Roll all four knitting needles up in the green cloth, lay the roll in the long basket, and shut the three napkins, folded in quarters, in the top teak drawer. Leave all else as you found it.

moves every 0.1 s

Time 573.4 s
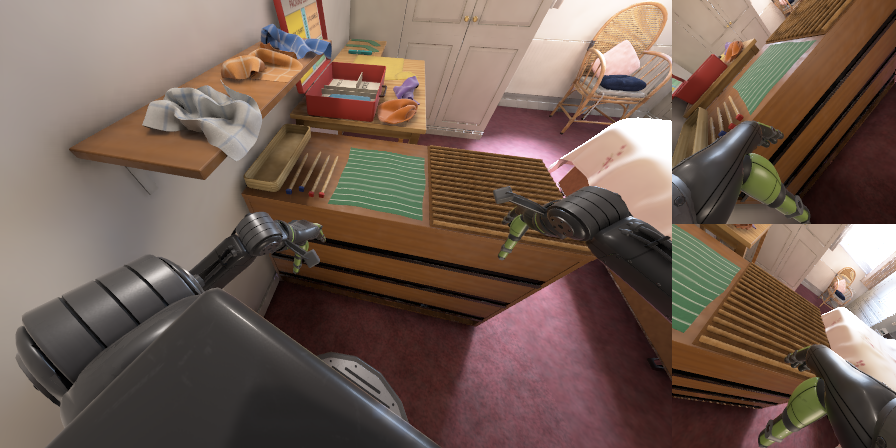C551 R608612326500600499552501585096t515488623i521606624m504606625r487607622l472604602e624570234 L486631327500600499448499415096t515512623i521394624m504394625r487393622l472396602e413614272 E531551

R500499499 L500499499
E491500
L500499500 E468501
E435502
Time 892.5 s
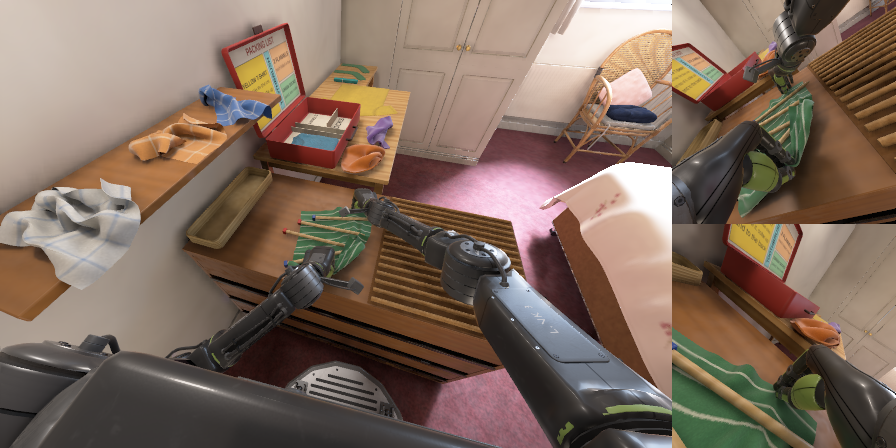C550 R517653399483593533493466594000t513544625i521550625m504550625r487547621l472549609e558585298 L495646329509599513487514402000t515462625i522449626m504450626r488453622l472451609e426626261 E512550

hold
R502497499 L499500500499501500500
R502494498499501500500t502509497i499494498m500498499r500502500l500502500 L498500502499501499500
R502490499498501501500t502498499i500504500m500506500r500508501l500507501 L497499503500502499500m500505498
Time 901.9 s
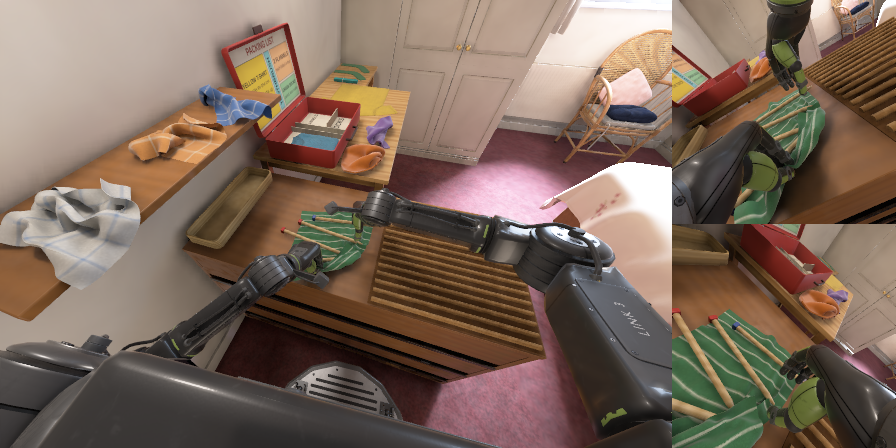C550 R515635359493600496500504600048t515517624i521579625m504580626r487580622l472582610e584573296 L487646332521597509473514405000t514462625i521449626m504451626r488453622l472451609e409620261 E512550

R495500498493488496500t500505500i500497500m500498500
R494501498492487496500t500500499i500499500m500499500
R494502498491487495500t500499500m500498500r500499500
R494502498491486495500t500499500m500499500r500498500l500499500
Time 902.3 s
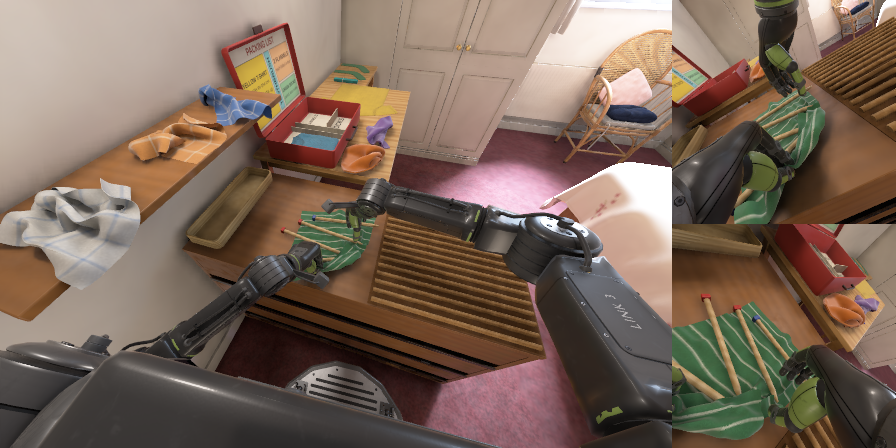C550 R512636358502598482481518596046t515517624i521577625m504578625r487578622l472581610e580571299 L487646332521597509473514405000t514462625i521449626m504451626r488453622l472451609e409620261 E512550

R493502497491486495500i500499500m500499500
R493502497491487496500r500498500l500498500
R494502497491487496500t500505500i500497500m500498500
R494502498492487495500t500499500i500499500m500499500l501498500
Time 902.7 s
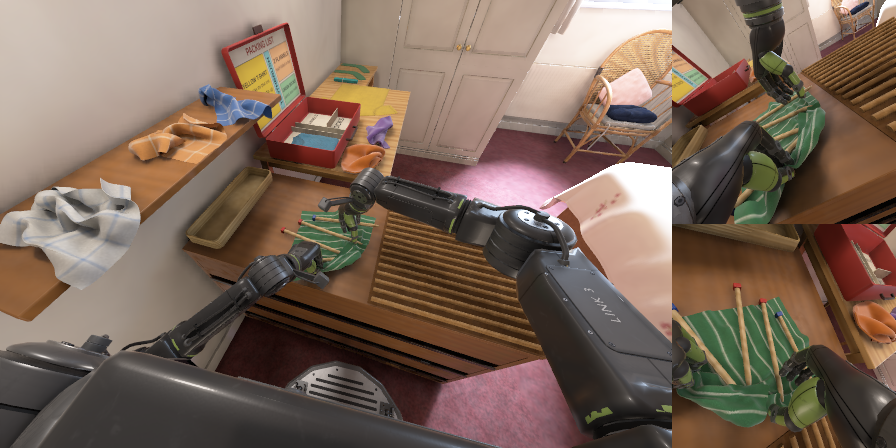C550 R510637356513594470463533587041t515519624i521575625m504576625r487576622l472579610e572570301 L487646332521597509473514405000t514462625i521449626m504451626r488453622l472451609e409620261 E512550

R494502498493488496500t500505500i500497500m500498500r500499500
R494502497493489496500t499500500i500499500m500499500r500498500l500498500
R495503497493490496500t500505500i500497500m500498500
R496504497494491497500t500499500i500499500m500499500r500498500
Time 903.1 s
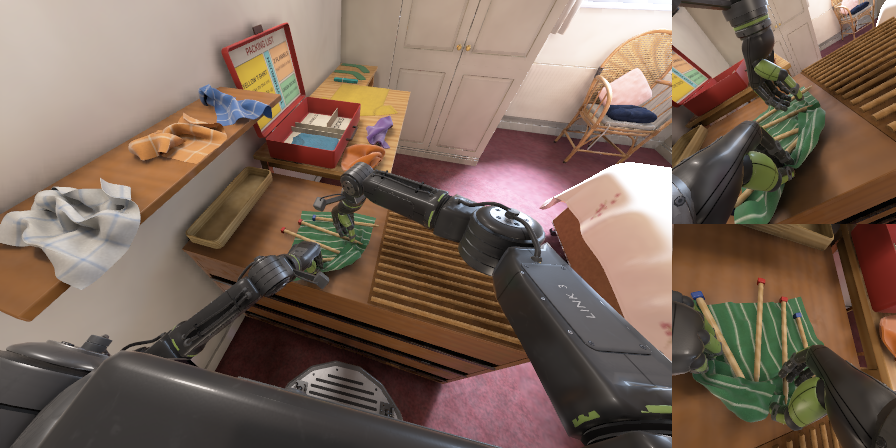C550 R508639355524590463452544576037t515522624i521573625m504575625r487575622l472577610e562570303 L487646332521597509473514405000t514462625i521449626m504451626r488453622l472451609e409620261 E512550

R497504497496493497500t500499500m500498500l500499500
R497503497497494498500t501500500m500499500r500499500l500498500
R498504497497496499500t500501500m500498500
R499504497498497499500m500499500
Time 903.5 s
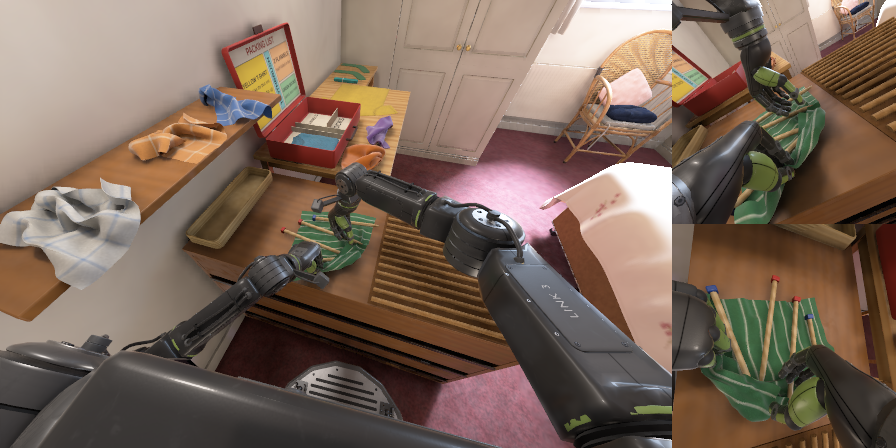C550 R507641354529587460448550569036t515521624i521573625m504573625r487573622l472575610e556571303 L487646332521597509473514405000t514462625i521449626m504451626r488453622l472451609e410620261 E512550

R500505498
R500506498
R501508498
R501510498
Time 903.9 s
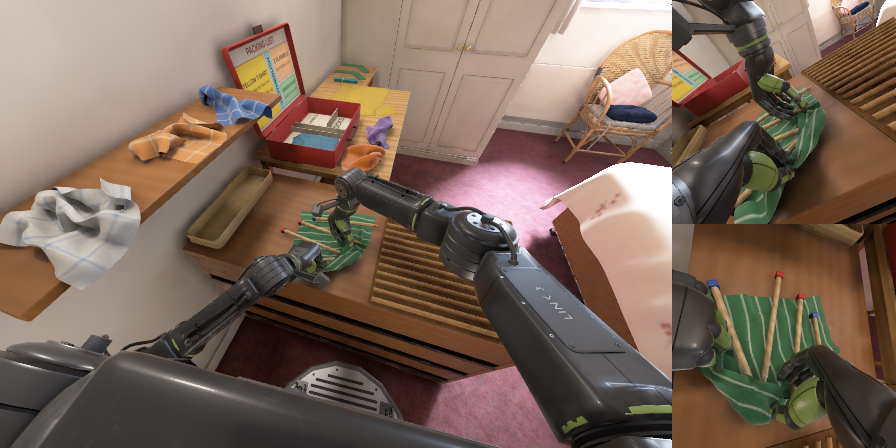C550 R507644354530587460447550569036t515521624i521573625m504572625r487573622l472575610e555573302 L487646332521597509473514405000t514462625i521449626m504451626r488453622l472451609e410620261 E512550

R501510497
R502509497
R502506498
R502504498r500499500l500499500
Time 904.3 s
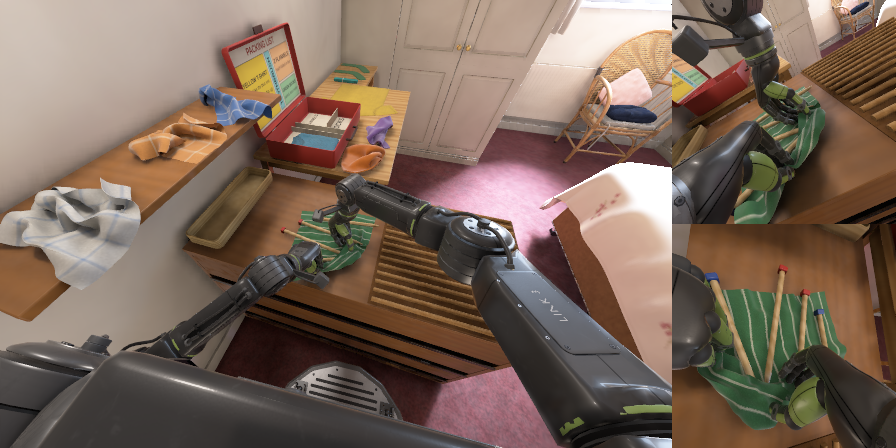C550 R507648353530587460447550569036t515521624i521573625m504572625r487573621l472575610e555575302 L487646332521597509473514405000t514462625i521449626m504451626r488453622l472451609e410620261 E512550

R503503496t500505499i500497499m500498499r500496500l500496500
R505502494t501509498i500495499m500497499r500495500l500495500
R505500494t501514497i500493499m500496499
R505500494t501514497i500493499m500496499l501497500
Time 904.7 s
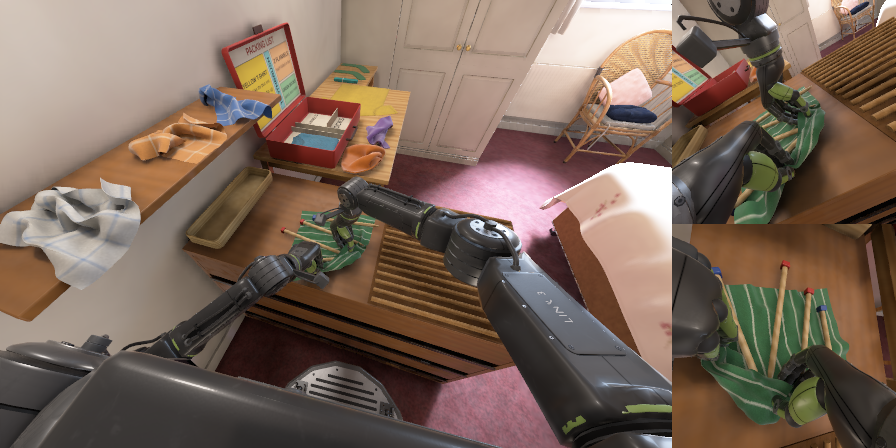C550 R508649352530587460447550569023t516530623i521568624m504570624r487567621l472570610e558576301 L487646332521597509473514405000t514462625i521449626m504451626r488453622l472451609e410620261 E512550

R504499495t501510498i500494499m500496500r500498500l501497500
R503499496t500503500m500497500r500497500l500497500
Rt499496502i500500501r500496500l500496500
Rt499492503i500503502m500500501r500496500
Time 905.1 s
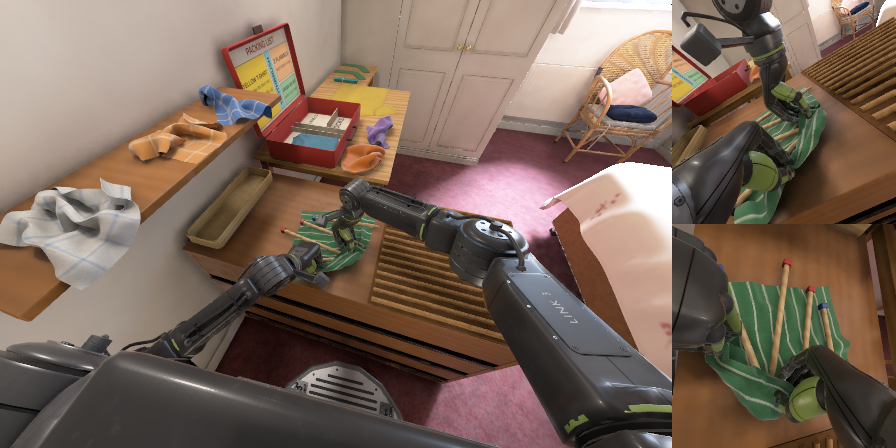C550 R509649350530587460447550569013t516536622i521563624m504565624r487563621l472565610e560576301 L487646332521597509473514405000t514462625i521449626m504451626r488453622l472451609e409620261 E512550

Ri500502501m500500501l500497500
Rt500495501i500501500r500500501l500500499
Rt500498501
Rt500503500i500498500r500498500l500499500
Rt500509498i500496499m500498499
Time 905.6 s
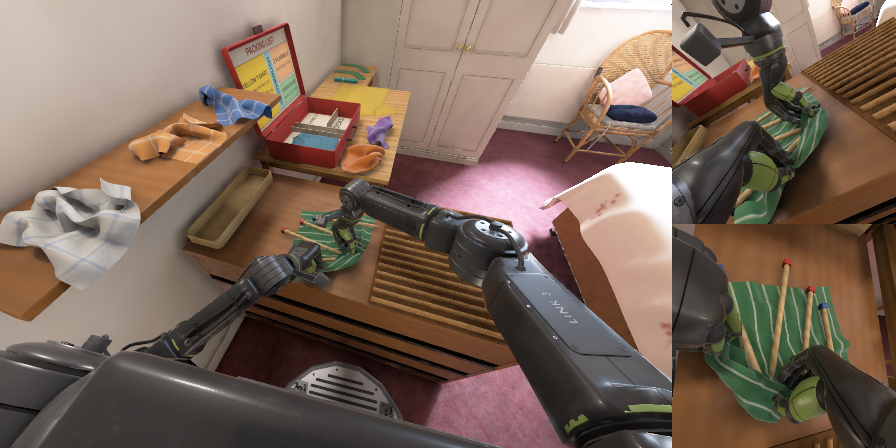C550 R509649350530587460447550569017t515533624i521564625m504565625r487561622l472564609e560576301 L487646332521597509473514405000t514462625i521449626m504451626r488453622l472451609e409620261 E512550

Rt501511497i500495499m500497499
Rt501509497i500495499r500499500l500498500
Rt501509497i500495499m500497499r500499500
Rt500507498i500495499r500499500
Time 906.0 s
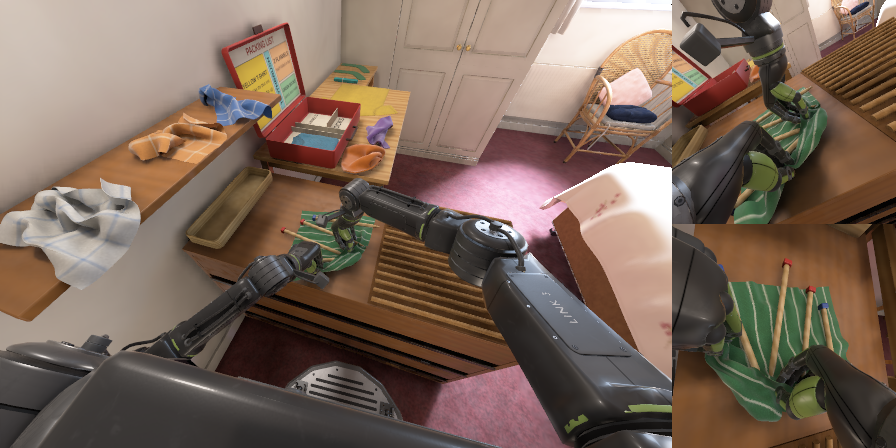C550 R509649350530587460447550569001t516544620i521558624m504562624r487560622l472561609e560576301 L487646332521597509473514405000t514462625i521449626m504451626r488453622l472451609e409620261 E512550

Rt499491503i500504501m500502501r500499500l500499500
Rt499497502i500500501m500500501r500498500l500499500
Rt500502499i500498499m500499500l500499500
Rt499495502i500499501m500496501r500501500l500501500
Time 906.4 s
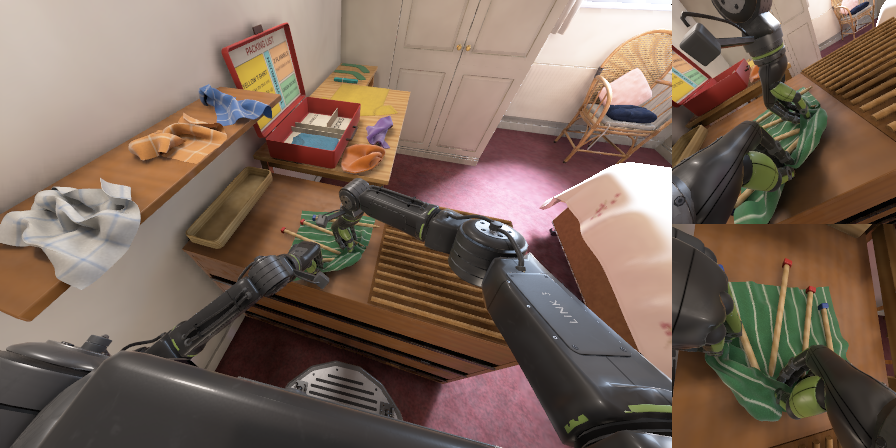C550 R509649350530587460447550569002t516542622i521558624m504561624r487558622l472560609e560576301 L487646332521597509473514405000t514462625i521449626m504451626r488453622l472451609e409620261 E512550

Rt500496502i500502501m500501501r500499500l500499500
R501498499t500502500i500499500m500500499
Rt500497501i500500501m500498500r500501500l500501500
Ri500500501
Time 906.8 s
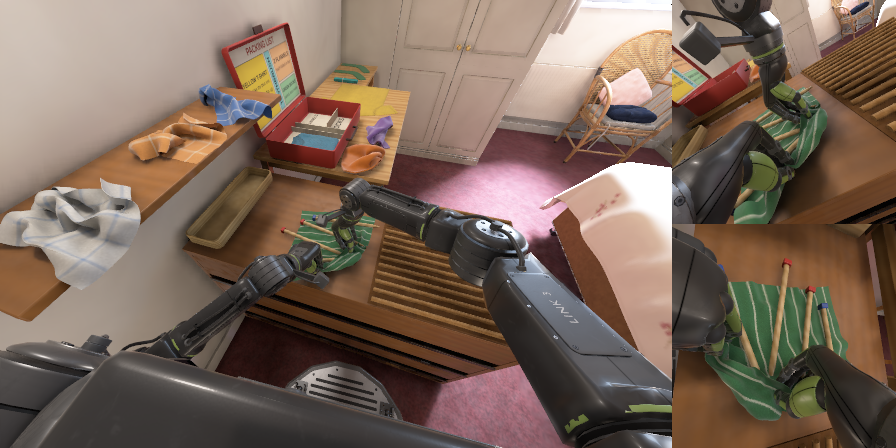C550 R509649350530587460447550569006t515538624i521559626m504560625r487558622l472561609e560576301 L487646332521597509473514405000t514462625i521449626m504451626r488453622l472451609e409620261 E512550

Rt500498501i500498500m500497501r500499500l500499500
Rt500504499i500497499m500500499r500495500l500494500
Rt501511497i499494498m500499499r500495500
Rt501516494i499492497m500497498r500496500
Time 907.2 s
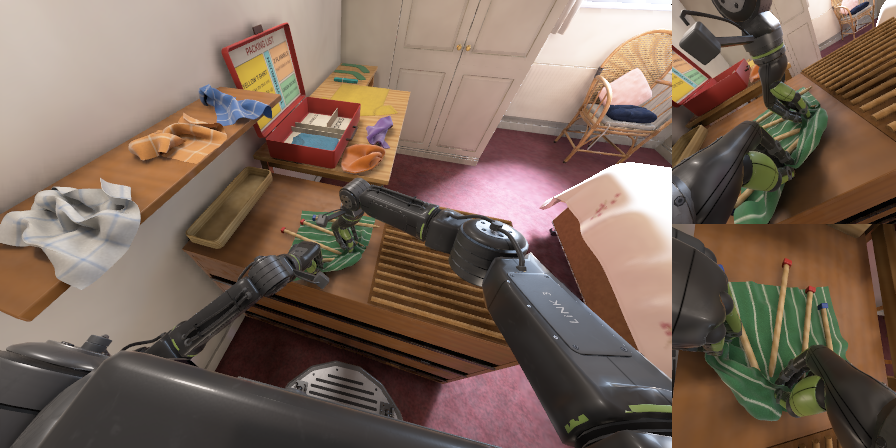C550 R509649350530587460447550569000t515542623i521555625m504558624r487554622l472556609e560576301 L487646332521597509473514405000t514462625i521449626m504451626r488453622l472451609e409620261 E512550

Rm500497499
Rt501510496
Rt501508497i500494498
Rt502507497
Rt501506498i500495498
Rt501505498m500500501
Rt501507498m500499500
Rt502510496i499493497
Rt502511496i499492497
Rm500498499l501499500
hold
Rl500499500
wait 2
R502497498501501501500
